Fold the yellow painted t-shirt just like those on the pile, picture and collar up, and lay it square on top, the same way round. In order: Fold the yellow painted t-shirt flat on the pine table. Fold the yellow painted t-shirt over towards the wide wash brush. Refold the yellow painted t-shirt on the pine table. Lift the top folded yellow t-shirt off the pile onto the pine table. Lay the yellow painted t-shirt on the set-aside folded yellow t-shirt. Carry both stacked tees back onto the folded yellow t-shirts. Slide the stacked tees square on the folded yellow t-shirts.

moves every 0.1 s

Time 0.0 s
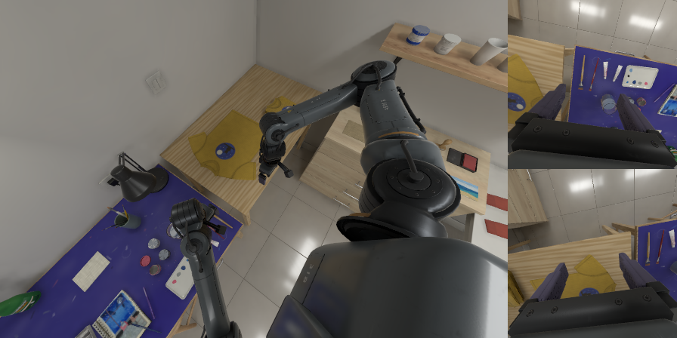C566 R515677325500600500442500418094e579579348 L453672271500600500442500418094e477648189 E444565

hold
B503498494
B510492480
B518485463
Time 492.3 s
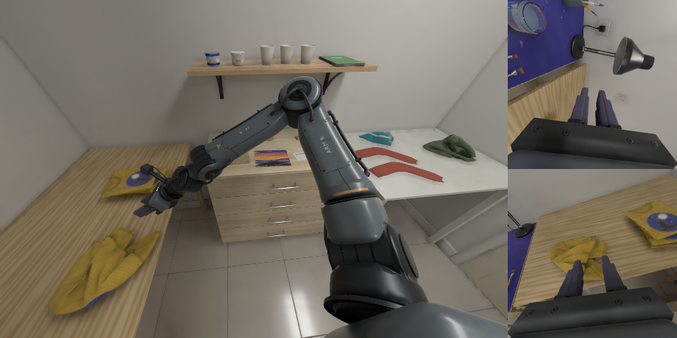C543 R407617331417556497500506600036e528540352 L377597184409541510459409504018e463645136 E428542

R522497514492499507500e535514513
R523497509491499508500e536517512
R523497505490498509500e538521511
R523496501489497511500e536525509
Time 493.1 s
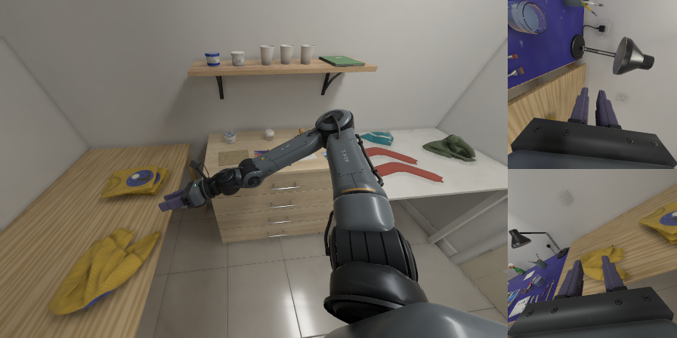C543 R426612332405524480489534593036e559563359 L377597184409541510459409504018e463645136 E428542

R506498494491503502500e522541500
R502501496490504499500e519544498
R500506499483505496500e515545496
R497512504471507493500e507542495
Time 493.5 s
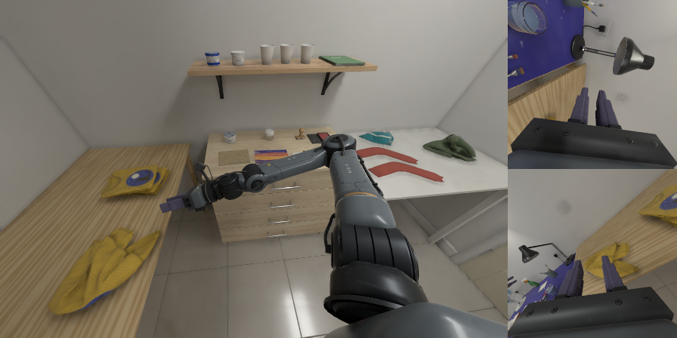C543 R428613331404520482496557582036e568581358 L377597184409541510459409505018e462645136 E428542

R494517507463507491500e499539494
R492520504460505490500e496535494
R490521497459504490500e491533494
R488520491459503489500e487532494
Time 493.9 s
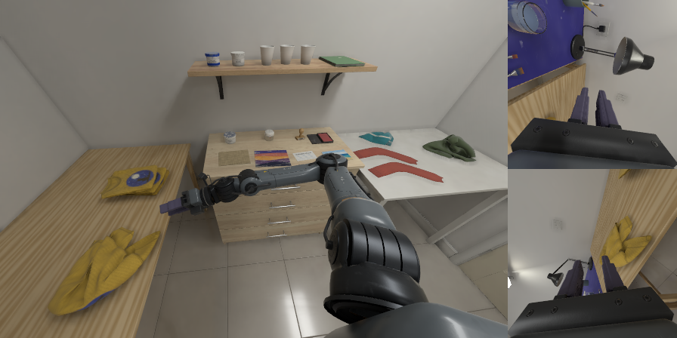C543 R424622331405521476512593533036e566598355 L377597184409541510459409504018e463645135 E428542

R485519484458502488500e482531493
R483517477458500486500e478528493
R482515470459498485500e474527492
R480512464459497484500e470526491
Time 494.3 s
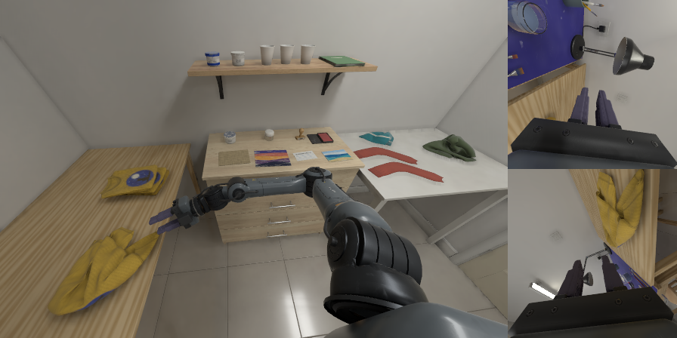C543 R416630320410520462532590471036e556611352 L377597184409541510459409505018e463645135 E428542

R480509458460496482500e467522490
R480506454462494480500e464518490
R481503449464492479500e461515489
R483499445466491478500e459512488
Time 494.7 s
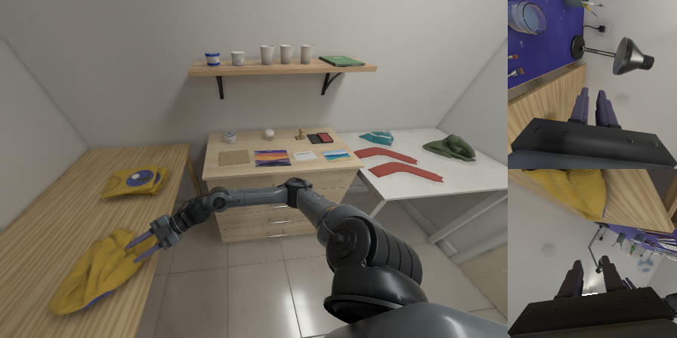C543 R406632298420517442558547434036e540621347 L377598184409541510459409505018e463645135 E428542

R485496443469490476500e458507488
R487495441472489474500e456503487
R490493440475489472500e455499486
R493495441479488471500e455493486
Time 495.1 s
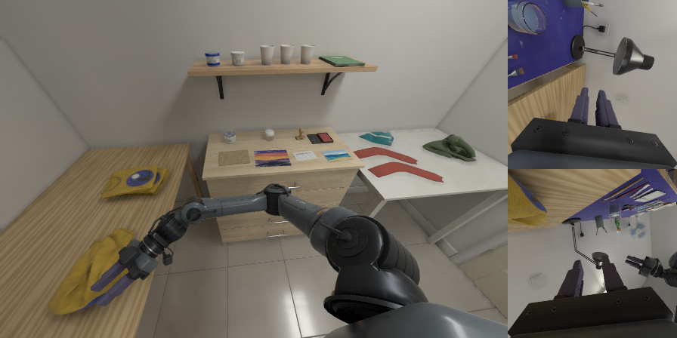C543 R401629272439517423577491437036e520622342 L377597184409541510460409505018e463645135 E428542

R495502446484488470500e456486488
R497509452488490470500e458480490
R499512460493492470500e462477490
R500513467496493470500e463473489
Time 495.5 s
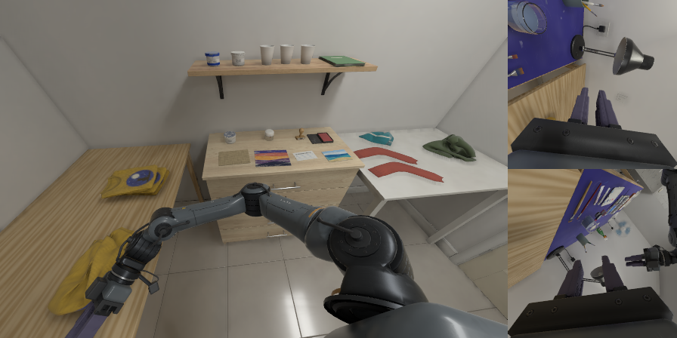C543 R399633252461526412570446453036e502615337 L377597184409541510460409505018e463645135 E428542

R500513474499495471500e465471489
R500513481502497472500e469469489
R500513487505499472500e471467488
R498512494507501473500e474466487
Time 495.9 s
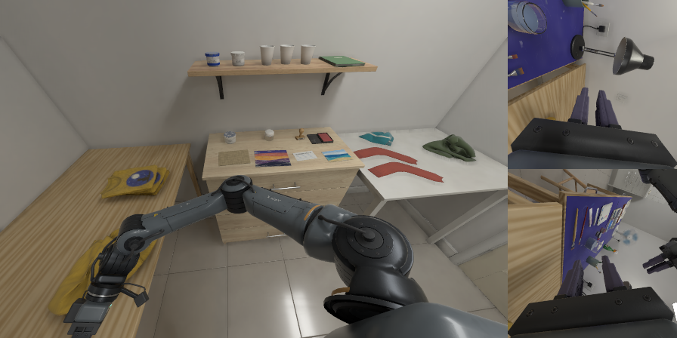C543 R399639244478542412542422453036e487601332 L377597184409541510460409504018e463645135 E428542

R496510501508504475500e477467488
R495508507509506477500e480468488
R494506512510507479500e483465488
R492504516511508482500e485465488
